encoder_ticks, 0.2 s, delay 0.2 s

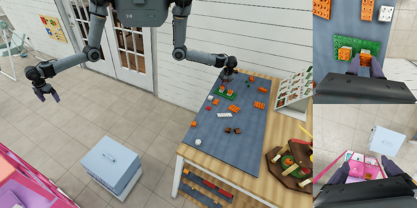R joints 16 15 41 74 2 -96 -45, 414 -602 1006, 0 0 -100, 0 100 0, 94. L joints -1 -4 78 94 1 -90 66, 115 607 932, 0 0 -100, -58 -81 0, 31. Torso joints 670. Base. Camera 1125 180 1698, -71 -7 -70, -8 100 -2
2231,2216,2514,2891,2073,958,1534,94,2038,2004,2935,3116,2059,1025,2793,31,670,0,0,2048

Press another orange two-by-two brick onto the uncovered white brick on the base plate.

2231,2216,2513,2891,2073,958,1534,94,2040,2002,2942,3109,2061,1033,2793,0,670,0,0,2048
